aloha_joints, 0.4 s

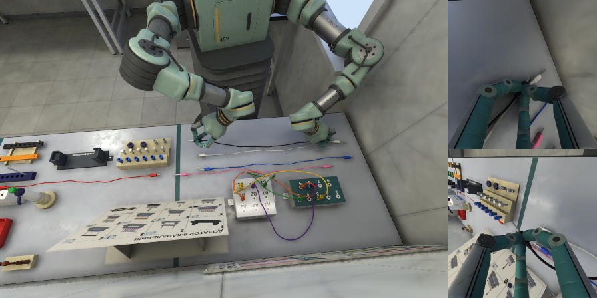R joints 108 19 -128 112 136 -116 61, 413 -236 118, -9 -63 -77, 43 67 -60, 4, tips 0 -7 141, 11 3 143, -11 3 143. L joints 84 27 -116 96 107 -129 22, 509 301 18, 12 70 -71, 12 70 71, 3, tips 0 6 141, 11 -3 143, -11 -2 143. Torso joints 348. Base. Camera 802 -242 777, -44 12 -89, 28 96 0
[1.467, 0.473, -2.032, 1.674, 1.871, -2.245, 0.385, 0.02, 0.000, 0.006, 0.141, 0.011, -0.003, 0.143, -0.011, -0.002, 0.143, 1.876, 0.330, -2.233, 1.954, 2.373, -2.017, 1.062, 0.03, 0.000, -0.007, 0.141, 0.011, 0.003, 0.143, -0.011, 0.003, 0.143, 0.348, 0.000, 0.000, 0.000]

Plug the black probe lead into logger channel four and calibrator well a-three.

[1.553, 0.465, -2.055, 1.728, 1.966, -2.272, 0.423, 0.05, 0.000, -0.006, 0.135, -0.012, 0.007, 0.128, 0.013, 0.007, 0.127, 1.877, 0.330, -2.233, 1.954, 2.374, -2.017, 1.063, 0.09, 0.000, -0.008, 0.142, -0.018, -0.001, 0.123, 0.017, -0.001, 0.124, 0.348, 0.000, 0.000, 0.000]
